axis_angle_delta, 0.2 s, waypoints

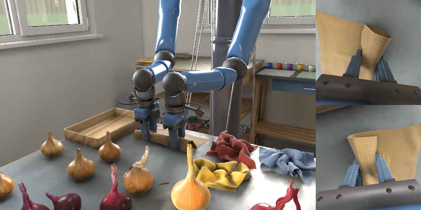R 523 -23 19, -9 1 -100, -100 -2 9, 34. L 521 101 19, -9 0 -100, 100 2 -9, 32. Base. Camera 1262 589 452, -75 -58 -31, -60 80 -3

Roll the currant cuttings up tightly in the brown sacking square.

right position: 0.1 0.0 0.0; rotation: -0.03 -1.00 0.00 4.8; gripper: 3.2
left position: 0.1 0.0 0.1; rotation: 0.03 -1.00 0.00 5.0; gripper: 2.9
base: 0.0 0.0 0.0
